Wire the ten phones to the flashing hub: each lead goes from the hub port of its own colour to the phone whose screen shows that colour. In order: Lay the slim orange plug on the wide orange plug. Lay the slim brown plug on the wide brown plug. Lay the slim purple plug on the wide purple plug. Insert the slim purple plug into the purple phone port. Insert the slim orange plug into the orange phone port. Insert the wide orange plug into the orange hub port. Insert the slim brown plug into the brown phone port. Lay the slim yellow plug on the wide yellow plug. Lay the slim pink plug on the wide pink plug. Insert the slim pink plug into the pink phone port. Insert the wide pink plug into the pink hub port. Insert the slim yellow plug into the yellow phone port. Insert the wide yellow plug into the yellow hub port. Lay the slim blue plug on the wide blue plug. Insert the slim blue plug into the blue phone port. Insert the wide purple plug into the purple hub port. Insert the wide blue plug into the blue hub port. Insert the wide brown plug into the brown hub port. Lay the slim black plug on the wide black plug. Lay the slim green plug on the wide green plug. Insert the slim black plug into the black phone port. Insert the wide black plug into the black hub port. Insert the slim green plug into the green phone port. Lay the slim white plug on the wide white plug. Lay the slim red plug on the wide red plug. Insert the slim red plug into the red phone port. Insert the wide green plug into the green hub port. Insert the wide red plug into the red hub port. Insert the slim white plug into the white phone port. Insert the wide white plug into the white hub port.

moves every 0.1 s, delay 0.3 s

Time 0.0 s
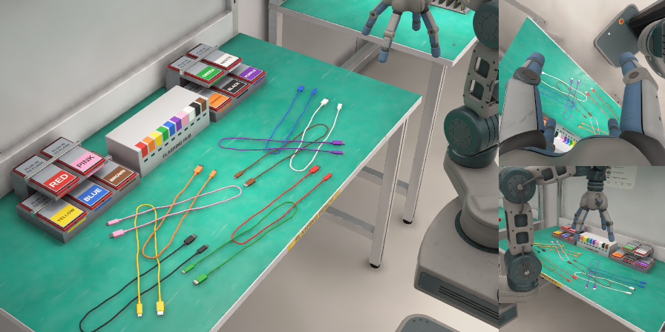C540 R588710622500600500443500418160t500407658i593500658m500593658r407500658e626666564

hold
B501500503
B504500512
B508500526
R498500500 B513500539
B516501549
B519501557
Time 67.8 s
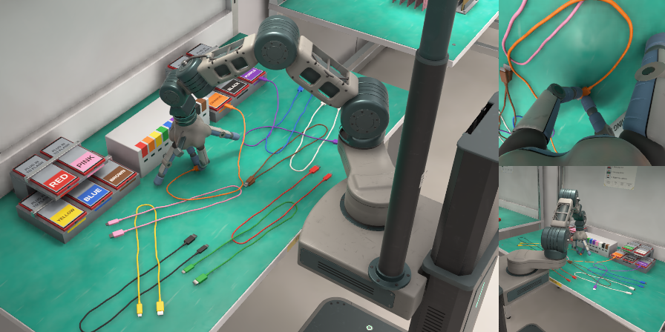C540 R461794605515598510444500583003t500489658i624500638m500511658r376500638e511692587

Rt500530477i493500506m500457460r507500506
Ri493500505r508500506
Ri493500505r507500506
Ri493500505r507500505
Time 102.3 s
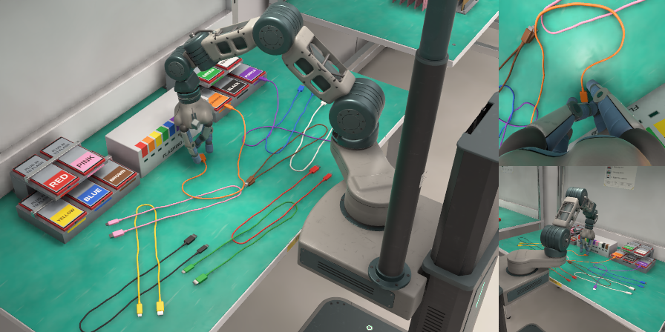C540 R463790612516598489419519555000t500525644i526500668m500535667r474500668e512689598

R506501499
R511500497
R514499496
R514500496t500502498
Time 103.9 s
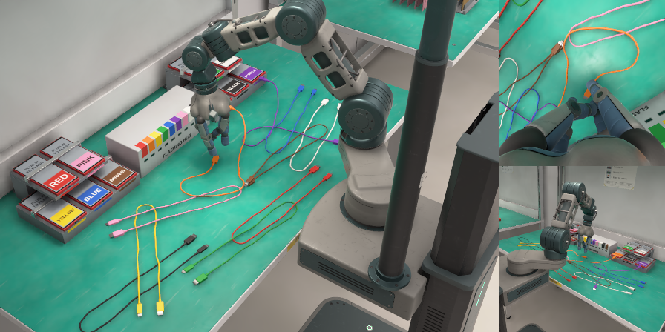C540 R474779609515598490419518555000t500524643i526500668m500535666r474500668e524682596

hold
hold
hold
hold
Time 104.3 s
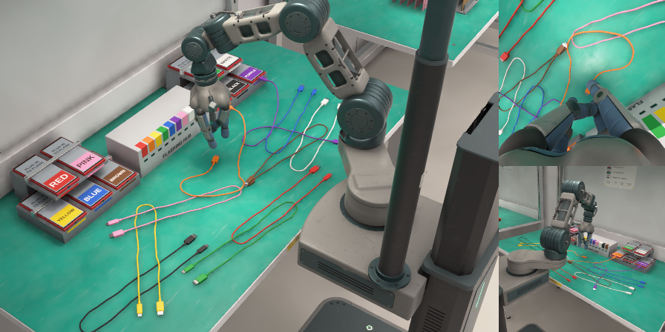C540 R474774609516598490419519555000t500524643i526500668m500535667r474500668e526680595

Rt500502498i501500500m500496500
Rt500487510i515500502m500506501r485500502
Rt500452525i550500498m500529500r450500498
Rt500419524i577500484m500550494r423500484
Rt500400503i578500471m500553489r422500471
Rt500431492i551500475r449500475
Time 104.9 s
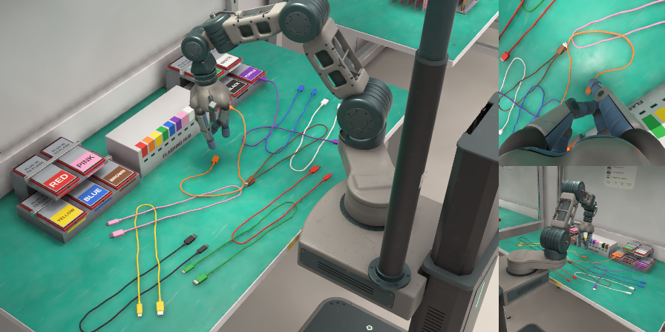C540 R474774609516598490419519555000t500522645i529500668m500535667r471500668e526680595

hold
Rt500487494m500506497
Rt500495497i505500495r495500495
Rt500503499i505500495m500494500r495500495
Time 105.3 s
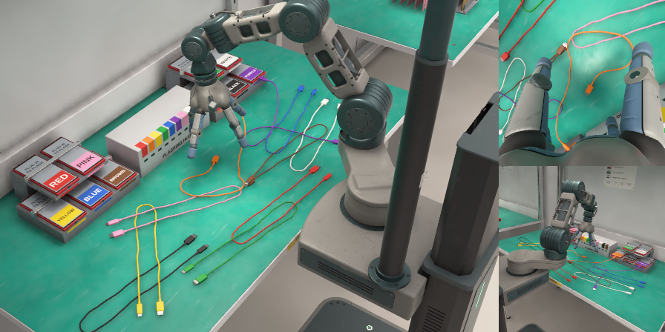C540 R474774609516598490419519555160t500413662i615500646m500592659r385500646e526680595

Rt500512499m500488500
Rm500488500
Rt500509499m500488500
R500500501501499500500t500511500m500488500
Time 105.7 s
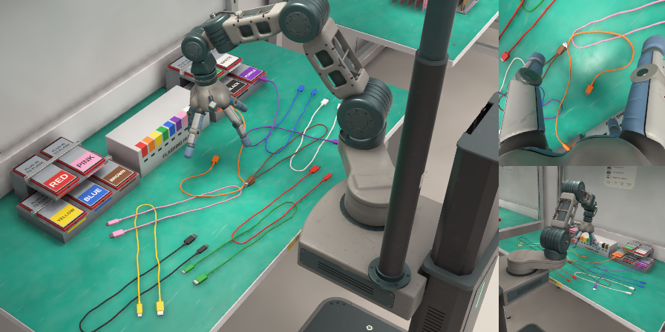C540 R474774609516598490419519555160t500409658i622500640m500591657r378500640e526680595

Rt500512500m500488500
Rt500512500m500488500
R500500501500499500500t500511500m500488500
Rt500512500m500488500
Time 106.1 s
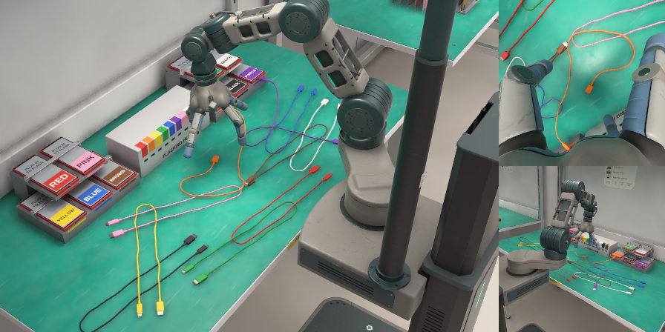C540 R474774610516598490419519555136t500422658i624500638m500578657r376500638e526680595

R500500501501499500500t500512500m500488500
Rt500512500m500488500
R500501501501499501500t500512500m500488500
Rt500512500m500488500
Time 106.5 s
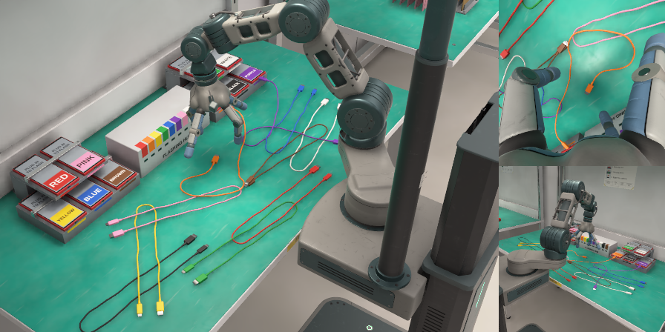C540 R474774610516598491418518554102t500440658i624500638m500561657r376500638e526680595

R500500501t500512500m500488500
R499500501501499500500t500513500m500488500
Rt500513500m500488500
R500500500t500513500m500488500
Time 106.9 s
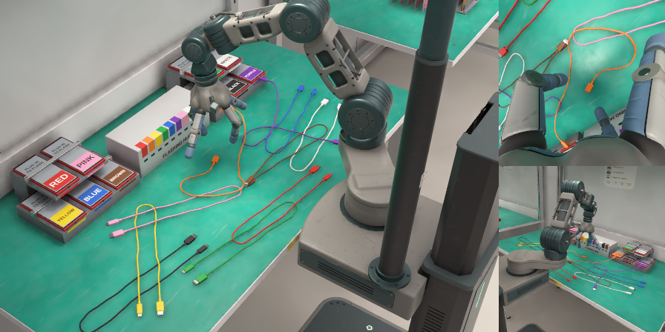C540 R474774610515599492417517553073t500455658i624500638m500547658r376500638e527679594

R500500501500499500500t500513500m500488500
R500500501501499500500t500513500m500488500
R500500501501499500500t500513500m500488500
R500500501501499500500t500506500m500487500
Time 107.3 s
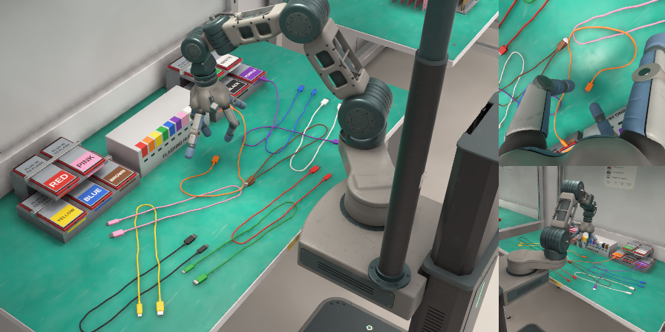C540 R474774611515599493416517552042t500472658i624500638m500533658r376500638e526679594

Rt500502499m500493499
R500501501501499501500t500510495i499500501m500487494r501500501
Rt500503500i500500499m500495500r500500499
R500500501501499500500t500508496i499500501m500486493r501500501
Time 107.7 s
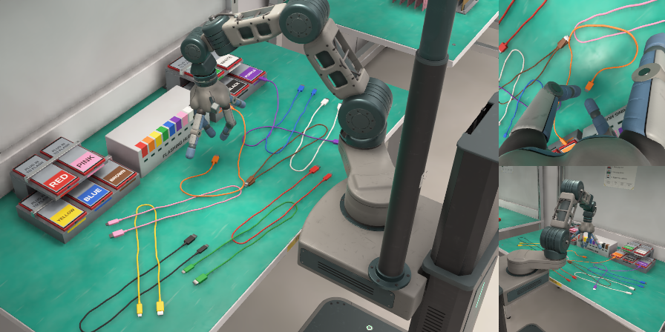C540 R474774611515599494416516551015t500485658i624500638m500518658r376500638e526679594

R500500502t500516489i495500504m500474482r505500504
R500500501500498500500t500502499i500500501m500497499r500500501
R500500501501498500500t500503500i493500505m500496499r507500505
R500500501t500497502i493500505m500505502r507500505
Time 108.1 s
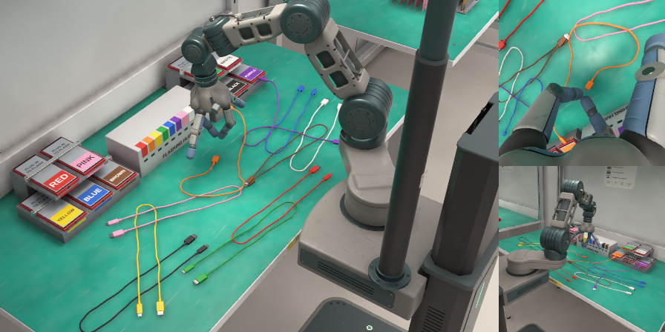C540 R474775612515599496415515550000t500492655i623500639m500507654r377500639e527679594

R500501501501499500500t500495502i504500497m500507503r496500497
Rt500495502m500506503
R500500501501499501500m500503502
R500500501501498501500m500501501
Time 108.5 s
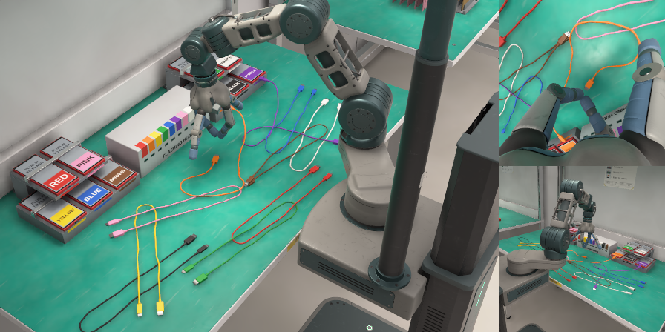C540 R474775612515599497414514549000t500491656i616500644m500509655r384500644e526679593

R500500502t500501500m500499500
R500501502501499500500m500499500
R500501502501499500500
R500500500501498500500
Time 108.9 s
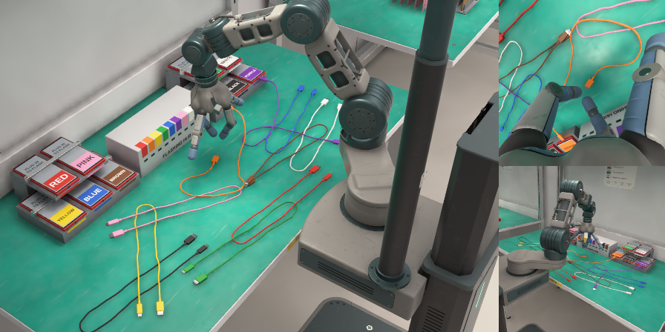C540 R474775613514599498413513547008t500487657i624500638m500514657r376500638e527679593

R500500501t500499500
R500500501501499500500
R500500502501499501500
R500500502501498501500
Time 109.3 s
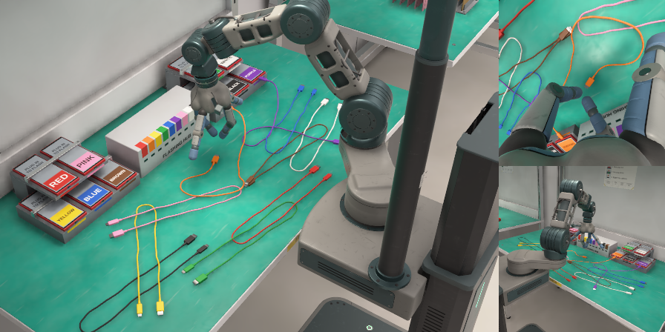C540 R474775613514599500412512546006t500488657i624500638m500513657r376500638e527679593

R500501502501498500500
R500501501501498500500
R499500501
R500500502502499501500
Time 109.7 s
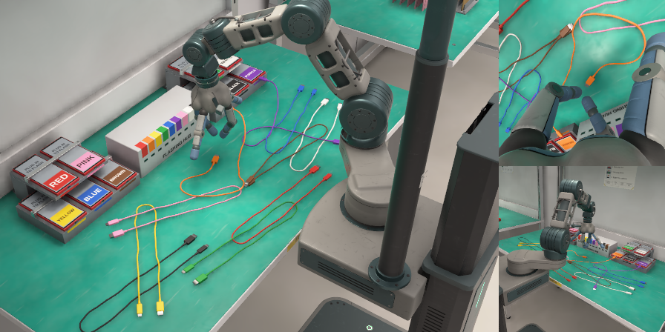C540 R474775614513599501411511544007t500487657i624500638m500513657r376500638e527679592

R500501502502498501500
R500500501
R500500502501498500500
R500501503502497501500
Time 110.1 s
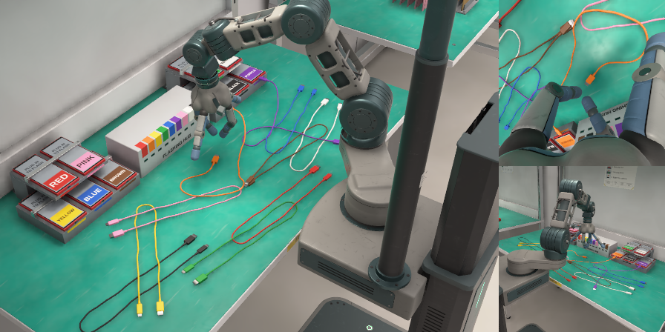C540 R474776615513599503410510542007t500487657i624500638m500513657r376500638e527679592

R500503508505492502500
R500504514508487504500
R500504512508488504500
R501502507505492502500
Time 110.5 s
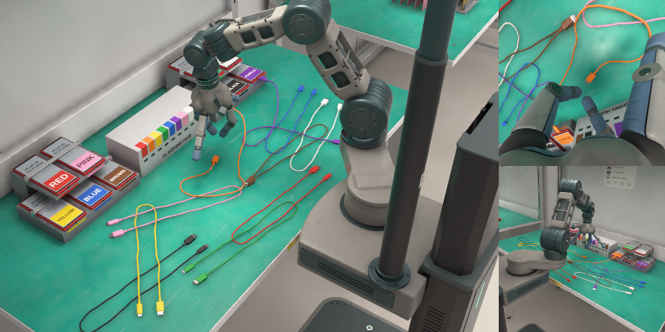C540 R474776616511599506408508539007t500487657i624500638m500513657r376500638e527679591

R500501503503496501500
hold
hold
R500500500
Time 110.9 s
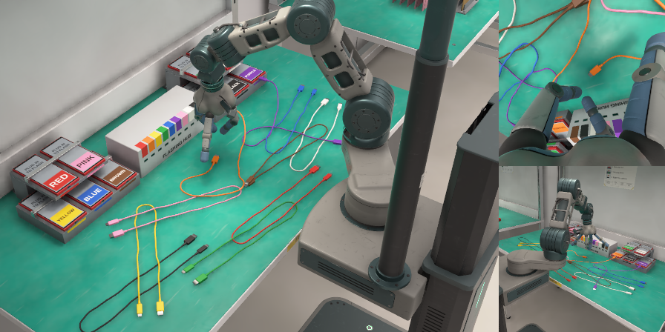C540 R474777621505598517403501524007t500487657i624500638m500513657r376500638e529678590

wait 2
R498508491
R495519483
R494529481
R496534485
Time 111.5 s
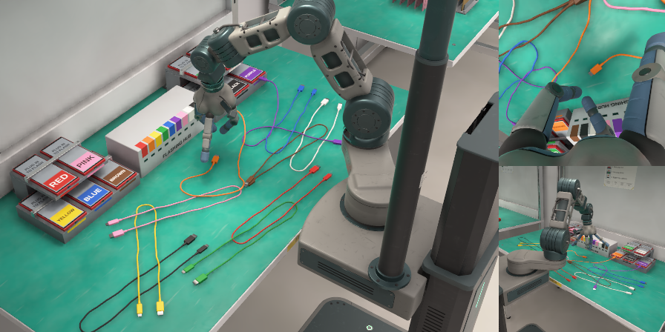C540 R474778621504598518403500524007t500487657i624500638m500513657r376500638e530678590

R499529492
R499520496
R500511499
R500506500
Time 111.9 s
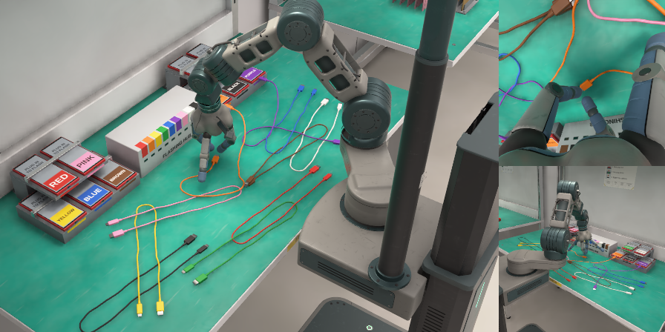C540 R472789614505598518403500524007t500487657i624500638m500513657r376500638e524681588

R500503501
hold
Rm500501501
Rt500501500
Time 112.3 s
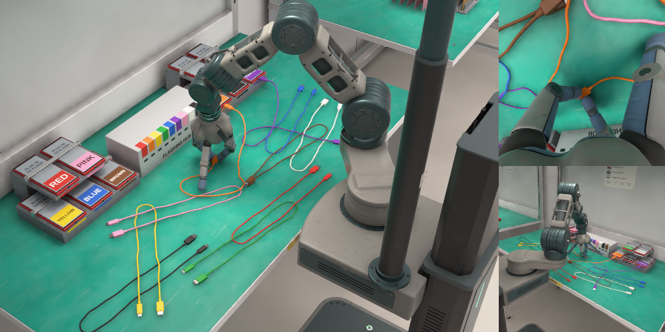C540 R472795613504598518403500524006t500487657i624500638m500512657r376500638e521683588

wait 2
Rm500496500
Rt500499500
Rm500495500
Rm500495500
R501501500t500506497i499500501m500492495r501500501
Rt500507497i498500502m500492495r502500502
Rt500506498i497500503m500492495r503500503
Rt500505498i497500503m500493496r503500503
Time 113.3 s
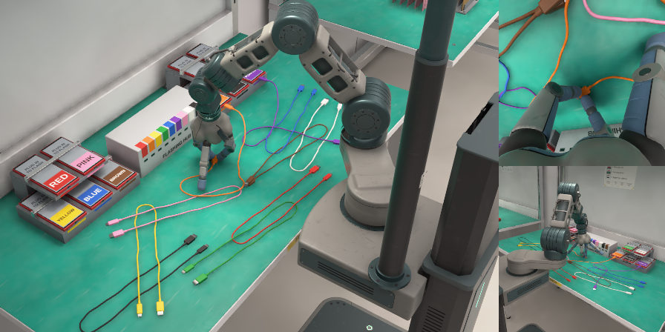C540 R471795613504598518403500524004t500486658i624500638m500510658r376500638e521683588

Rm500491495
Rt500506497i498500502m500490494r502500502
Rm500489494
Rt500507497i498500501m500487493r502500501
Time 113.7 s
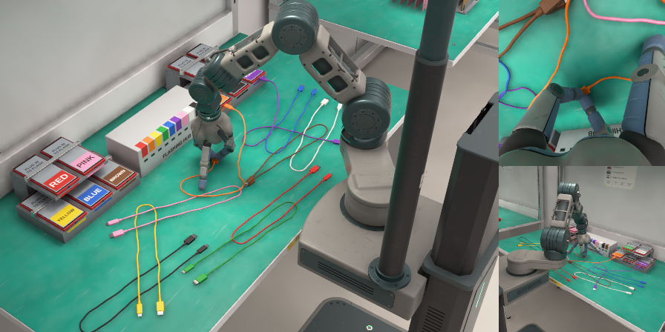C540 R472795613504598518403500524000t500491656i621500641m500507656r379500641e521683588

Rt500508496i498500502m500486492r502500501
Rt500509495i497500502m500485491r502500502
Ri495500504m500484490r505500504
Rt500510494i496500503m500483489r506500504
Rt500511494i495500504m500482488r503500502
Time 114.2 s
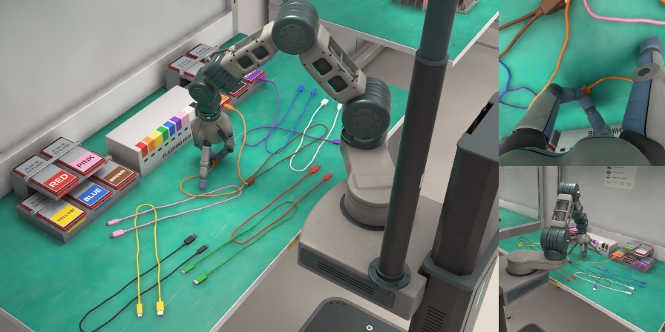C540 R472795613504598518403500524000t500491656i619500642m500507657r382500643e521683588

Rt500512493i495500504m500481487r503500502
Ri495500504m500480487r502500502
Rt500513492i496500503m500479485r503500502
R500499500t500514492m500477485
R500489500t500514491m500476484r501500500
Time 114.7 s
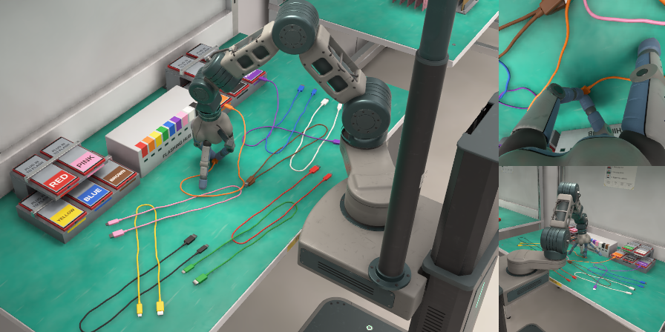C540 R472795613504598518403500524000t500491656i617500644m500507656r387500647e521683589

R500475500500499500500t500515491i495500503m500475483r502500501
R497460499500497500500t500515490i494500504m500475482r505500503
R492453498500493500500t500512493i493500505m500479486r507500504e518487494
R477460494500479500500t500515490i493500505m500475482r507500504e506494494
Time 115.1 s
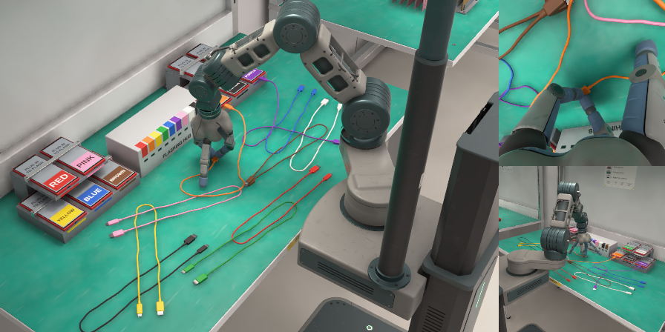C540 R472791613504598517403500523000t500491656i614500646m500507657r390500649e522682588

R462472490501465500500t500518488i493500504m500471478r507500504
R452482488501457500500i497500502m500470477
R449488487500455500500t500519487i498500501m500469476r502500501
R450489488500455500500t500520487m500469475r499500500
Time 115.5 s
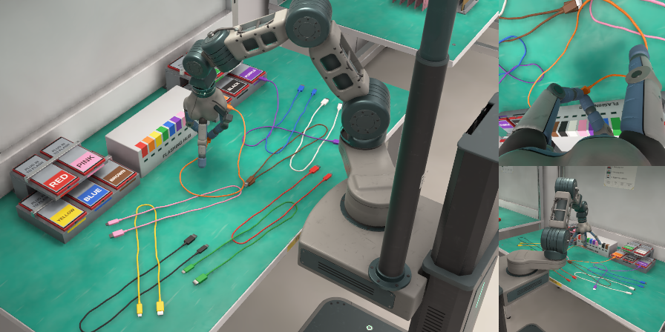C540 R465774612500598518400499502000t500491656i607500652m500507657r397500653e528677586

R451490489501457500500t500520486i500500499m500468474r498500499
R455494494501464501500t500521486i500500499m500467473r498500499
R462499500500474501500t500522485i499500500m500466472
R473502505500486501500m500465471
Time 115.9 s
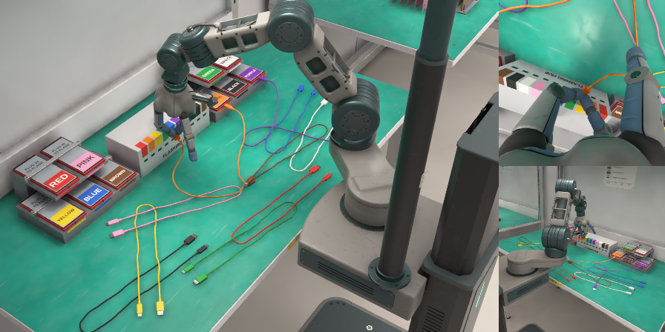C540 R446769607491598515415500447000t500491656i604500653m500507657r400500655e518680585

R483504507500495501500t500523484m500464470
R490503506t500524483i499500501m500463468r501500500
R495502504t500522485i496500502m500466472r503500501
R498501501t500517489i493500503m500473479r506500503
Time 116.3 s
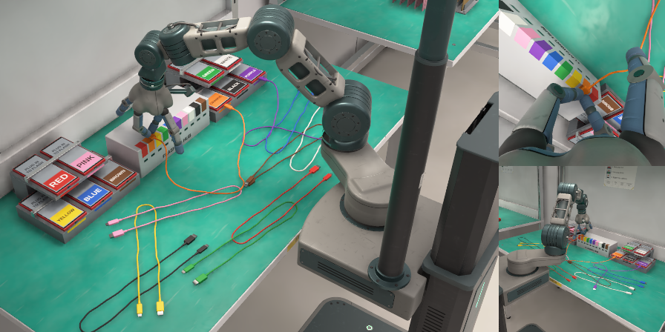C540 R429768606485598510443500418000t500491656i603500653m500507657r398500654e508685585

Rt500512493i493500503m500479486r506500503
Ri496500502r504500502
Ri499500501r501500500
R500501500
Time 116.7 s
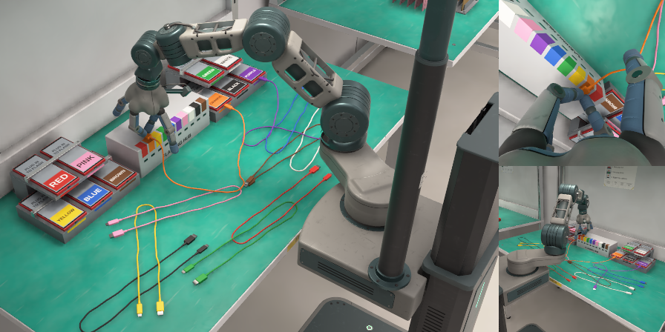C540 R427769607485598510443500418000t500491656i600500655m500507657r401500655e505686586

R500504500
R499508500501499500500
R501507499504499504500
R502503498507500510500
R504504498509500512500t500516490i501500499m500475482r499500500e524492492
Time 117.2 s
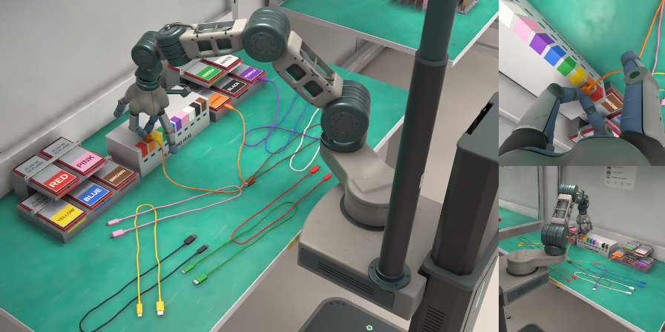C540 R427769607484598510443500418000t500491656i596500656m500507657r404500656e505687586

R504504498509500513500t500519488m500471478e523496493
R504505498509500513500t500522485m500468473e521494492
R503505498508500512500t500524483m500464469e514494492
R502504499505500507500t500527480m500461464e507497495
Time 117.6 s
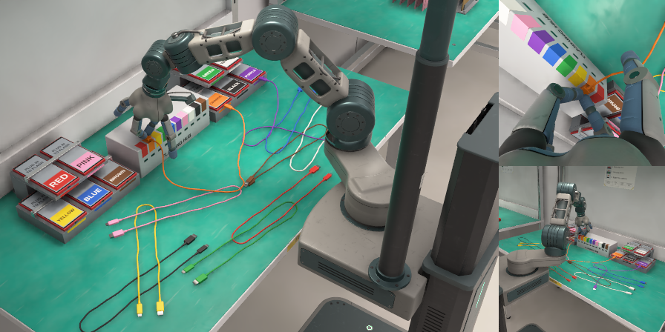C540 R427771607473594519444500417000t500490656i596500656m500507656r404500656e511684584

R501504500t500528479m500459462e502502499
hold
hold
hold
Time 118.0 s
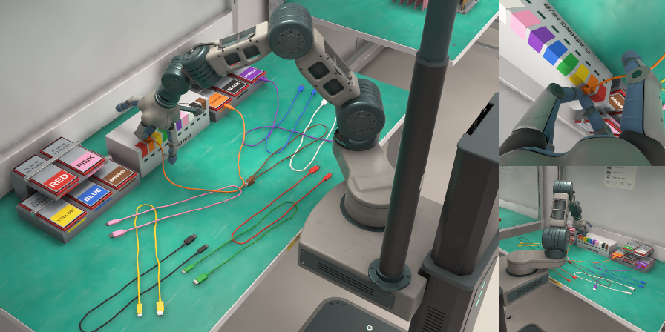C540 R428771606458586528444500417000t500490656i597500656m500507656r403500656e518682581

R508497496
R516492490
R526492483500501500500
R532499478t500524483i499500501m500464469r502500501
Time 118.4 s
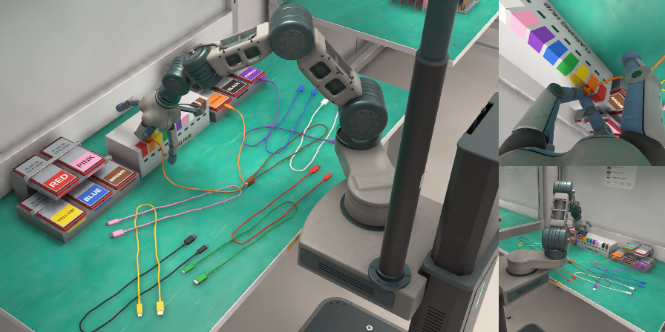C540 R428771606458586528444500417000t500490656i597500656m500507656r403500656e519682581

R530512479499500498500t500519487i497500502m500471477r503500501
R524521483498500497500t500516490m500474481
R513527492t500513492m500478485
R504526498499500498500t500512493i501500500m500480486r499500500
